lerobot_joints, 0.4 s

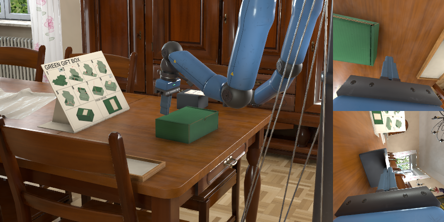R joints 37 14 46 -66 55 142, 601 -400 75, 98 20 0, 0 0 100, 0. L joints -14 7 108 -2 -106 14, 484 127 130, 14 1 -99, -2 100 0, 0. Torso joints 706. Base. Camera -587 1659 636, 55 -79 -26, -82 -57 0
{"right_j1.pos": 37.1, "right_j2.pos": 14.0, "right_j3.pos": 45.7, "right_j4.pos": -65.8, "right_j5.pos": 55.3, "right_j6.pos": 141.9, "right_grip.pos": 0, "left_j1.pos": -13.7, "left_j2.pos": 6.6, "left_j3.pos": 107.8, "left_j4.pos": -2.4, "left_j5.pos": -106.3, "left_j6.pos": 14.2, "left_grip.pos": 0, "t1.pos": 705.7, "forward.pos": 0.0, "left.pos": 0.0, "turn_left.pos": 0.0}

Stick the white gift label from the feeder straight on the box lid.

{"right_j1.pos": 38.5, "right_j2.pos": 8.8, "right_j3.pos": 57.5, "right_j4.pos": -71.3, "right_j5.pos": 53.9, "right_j6.pos": 150.1, "right_grip.pos": 0, "left_j1.pos": -13.7, "left_j2.pos": 6.4, "left_j3.pos": 108.2, "left_j4.pos": -2.4, "left_j5.pos": -106.5, "left_j6.pos": 14.2, "left_grip.pos": 0, "t1.pos": 705.6, "forward.pos": 0.2, "left.pos": 0.0, "turn_left.pos": 0.0}
